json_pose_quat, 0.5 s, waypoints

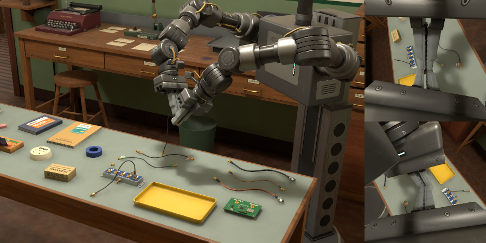R 656 131 220, 7 61 -79, 94 23 26, 1. L 663 151 194, 46 -41 -79, -88 -14 -45, 8. Camera 1331 1505 849, -42 -82 -40, -89 45 2
{"right": {"position": [0.656, 0.131, 0.220], "rotation": [0.159, -0.552, -0.769, -0.281], "gripper": 0.001}, "left": {"position": [0.663, 0.151, 0.194], "rotation": [0.014, -0.680, 0.656, -0.326], "gripper": 0.008}}

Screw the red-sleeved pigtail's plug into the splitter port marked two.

{"right": {"position": [0.656, 0.132, 0.220], "gripper": 0.000}, "left": {"gripper": 0.018}}
